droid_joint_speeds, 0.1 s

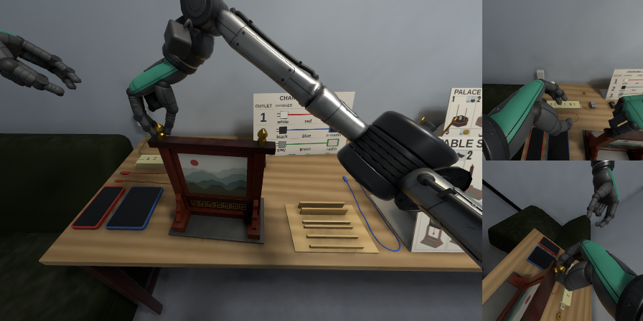R joints 96 1 -57 72 90 -81 -22, 482 169 1100, 2 8 -100, 0 100 8, 5, tips 15 35 124, 24 59 125, 6 52 124, -10 43 56, -22 41 51. L joints 98 86 -56 104 104 -69 49, 505 338 1183, 16 -62 -76, -97 -25 0, 38, tips 15 -20 125, 24 -73 126, 6 -73 125, -10 -40 66, -21 -39 60. Torso joints 216. Base. Head 0 30. Camera 160 0 1276, 78 0 -63, 0 -100 0

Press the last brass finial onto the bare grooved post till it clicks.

[-0.02, -0.01, -0.01, -0.01, -0.01, 0.02, -0.01, 1.00, 0.000, 0.000, 0.000, 0.000, 0.000, 0.000, 0.000, 0.000, 0.000, 0.000, 0.000, 0.000, 0.000, 0.000, 0.000, 0.00, -0.01, 0.00, -0.01, 0.00, 0.00, -0.01, 0.60, 0.000, 0.000, 0.000, 0.000, 0.000, 0.000, 0.000, 0.000, 0.000, 0.000, 0.000, 0.000, 0.000, 0.000, 0.000, 0.000, 0.000, 0.000, 0.00, 0.00, 0.00]
